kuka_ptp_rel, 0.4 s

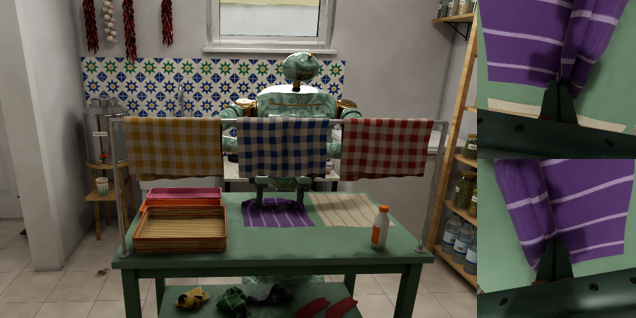R joints 82 46 -84 111 111 -108 9, 451 -200 50, 0 -1 -100, 100 0 0, 2. L joints 80 5 -82 86 110 -117 29, 452 -39 49, 0 0 -100, -100 0 0, 2. Torso joints 300. Base. Camera 1637 -348 596, -95 5 -30, 5 100 2

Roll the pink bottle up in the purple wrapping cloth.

R: PTP_REL {A1 -0.45, A2 -1.45, A3 0.35, A4 -3.38, A5 -0.56, A6 0.38, A7 -2.15}
R: GRIP(2.7)
L: PTP_REL {A1 -0.65, A2 -1.06, A3 0.72, A4 -3.90, A5 -1.51, A6 0.67, A7 -3.36}
L: GRIP(3.3)
